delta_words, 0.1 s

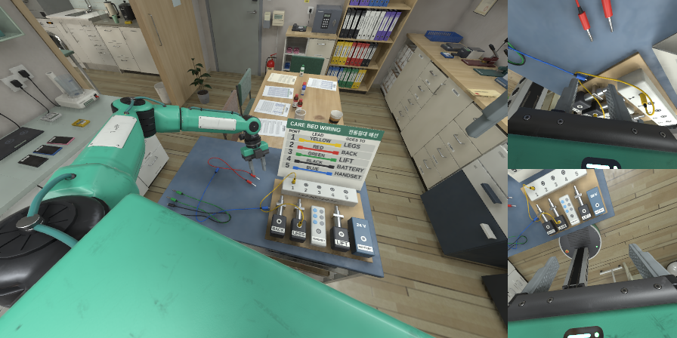R 380 157 173, 0 100 0, 91 0 -41, 110. L 20 608 466, 18 91 -38, 90 0 43, 44. Base. Head 24 52. Camera 745, 0 79 61, 100 0 0

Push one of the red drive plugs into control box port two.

R right 0 L left 15 down 13 away 25 tipnear 6 ccw 10 tipright 4 E499500
